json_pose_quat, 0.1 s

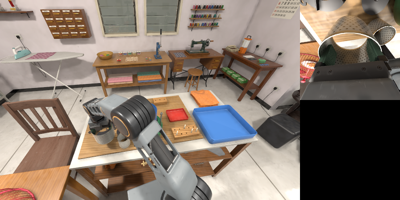R 501 281 162, -1 1 -100, -14 -99 -1, 84. Base. Camera 21 140 744, 73 -24 -64, -31 -95 0
{"arm": {"position": [0.501, 0.281, 0.162], "rotation": [0.004, -0.997, 0.072, 0.004], "gripper": 0.084}, "base": [0.000, 0.000, 0.000]}

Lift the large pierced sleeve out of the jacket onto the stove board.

{"arm": {"position": [0.500, 0.283, 0.113], "rotation": [0.005, -0.997, 0.071, 0.003], "gripper": 0.089}}
